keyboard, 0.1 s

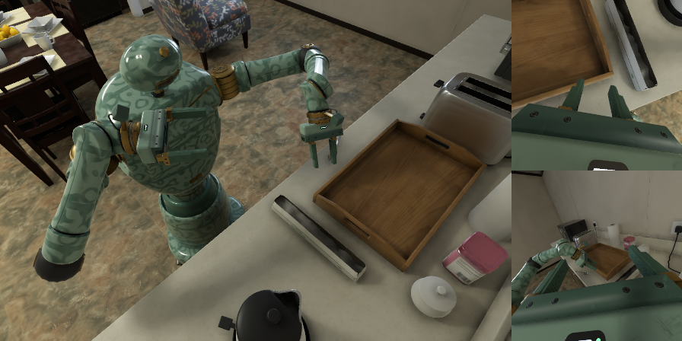R -142 427 436, 99 7 12, 12 1 -99, 110. L 161 679 545, 13 82 -56, -98 1 -22, 45. Camera 796, -5 79 61, 100 6 0

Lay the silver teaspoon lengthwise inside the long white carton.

L> d8 f1 w20 k1 e4 z11
